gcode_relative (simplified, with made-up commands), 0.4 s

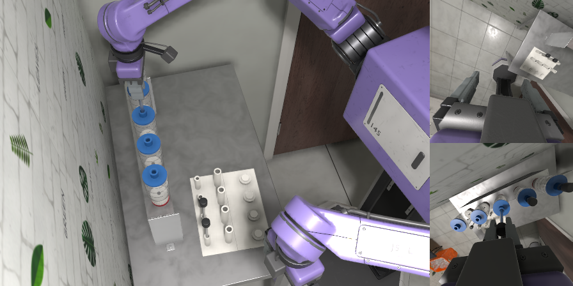R 572 -381 1156, 0 1 -100, -44 -90 -1, 20. L 493 143 1184, 0 0 -100, 0 -100 0, 94. Base. Camera 719 317 2020, -24 -48 -85, -90 44 0

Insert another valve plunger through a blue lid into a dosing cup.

T1 G91 G1 X-0.3 Y-0.1 Z-47.2 A0.0 B0.0 C0.0 S18.2
